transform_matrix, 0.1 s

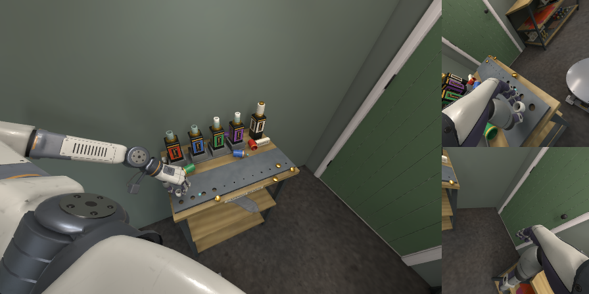R 427 -456 270, 0 0 -100, 100 0 0, 96, tips 15 -12 123, 21 106 124, 4 106 125, -13 107 122, -28 104 102. L 310 365 73, 0 0 -100, -58 82 0, 19, tips 15 -29 124, 24 -64 125, 6 -62 125, -10 -40 61, -21 -39 55. Base. Head 32 44. Camera 120 43 642, 61 38 -69, 53 -85 0
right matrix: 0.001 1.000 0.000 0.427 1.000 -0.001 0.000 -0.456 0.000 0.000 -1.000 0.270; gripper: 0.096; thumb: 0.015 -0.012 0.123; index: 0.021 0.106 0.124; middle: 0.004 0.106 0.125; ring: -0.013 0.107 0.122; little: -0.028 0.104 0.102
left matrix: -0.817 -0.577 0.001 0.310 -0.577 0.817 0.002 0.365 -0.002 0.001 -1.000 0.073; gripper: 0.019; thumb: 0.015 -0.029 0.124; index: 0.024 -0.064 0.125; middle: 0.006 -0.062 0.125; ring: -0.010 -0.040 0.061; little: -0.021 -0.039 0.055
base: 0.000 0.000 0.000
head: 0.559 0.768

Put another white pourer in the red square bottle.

right matrix: 0.000 1.000 0.000 0.427 1.000 0.000 0.000 -0.456 0.000 0.000 -1.000 0.270
left matrix: -0.806 -0.591 0.001 0.337 -0.591 0.806 0.002 0.391 -0.002 0.001 -1.000 0.121; gripper: 0.004; thumb: 0.015 -0.037 0.122; index: 0.023 -0.059 0.124; middle: 0.006 -0.057 0.123; ring: -0.010 -0.040 0.059; little: -0.021 -0.039 0.053
